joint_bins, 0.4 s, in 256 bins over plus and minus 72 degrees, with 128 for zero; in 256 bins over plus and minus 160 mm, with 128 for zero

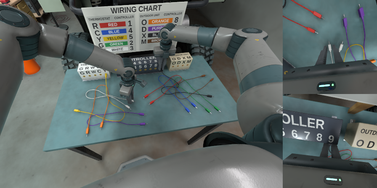R joints 80 46 -92 81 -97 79 -134, 682 -361 49, 2 -1 -100, -16 -99 0, 11. L joints 99 -4 -127 95 -83 52 148, 514 -87 15, 0 0 -100, -82 57 0, 25. Torso joints 715. Base. Camera 123 -26 630, 55 -18 -82, -32 -95 0

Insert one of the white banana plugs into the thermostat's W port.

128 128 128 129 128 128 129 0 128 128 128 129 128 128 128 0 128 128 128 128
